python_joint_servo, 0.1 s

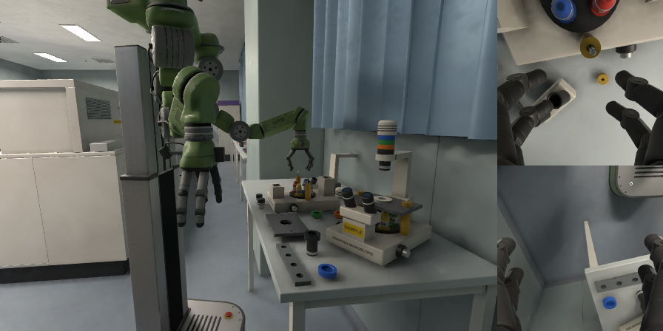R joints 59 -53 87 75 125 141 -24, 231 -447 1006, 0 0 -100, 0 100 0, 126, tips 18 -74 147, 18 74 147, -18 74 147, -18 -74 147. L joints 17 -6 50 65 127 140 111, 486 318 959, 0 -2 -100, -100 -3 0, 69, tips 19 43 147, 18 -42 147, -18 -38 147, -18 38 147. Torso joints 824. Base. Camera 410 -980 1195, -14 98 -17, 99 14 -2
right.servo_j([1.024, -0.920, 1.525, 1.306, 2.184, 2.465, -0.411])
right.gripper.move(0.126)
right.move_thumb(0.018, -0.074, 0.147)
right.move_index(0.018, 0.074, 0.147)
right.move_middle(-0.018, 0.074, 0.147)
right.move_ring(-0.018, -0.074, 0.147)
left.servo_j([0.301, -0.109, 0.868, 1.142, 2.217, 2.445, 1.935])
left.gripper.move(0.069)
left.move_thumb(0.019, 0.043, 0.147)
left.move_index(0.018, -0.042, 0.147)
left.move_middle(-0.018, -0.038, 0.147)
left.move_ring(-0.018, 0.038, 0.147)
torso.move(0.824)
base.move(0.000, 0.000, 0.000)

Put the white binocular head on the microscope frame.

right.servo_j([1.023, -0.920, 1.525, 1.307, 2.183, 2.466, -0.411])
left.servo_j([0.377, 0.066, 0.779, 0.969, 2.316, 2.288, 1.592])
left.gripper.move(0.071)
left.move_thumb(0.018, 0.044, 0.147)
left.move_index(0.018, -0.043, 0.147)
left.move_middle(-0.018, -0.043, 0.147)
left.move_ring(-0.018, 0.042, 0.146)
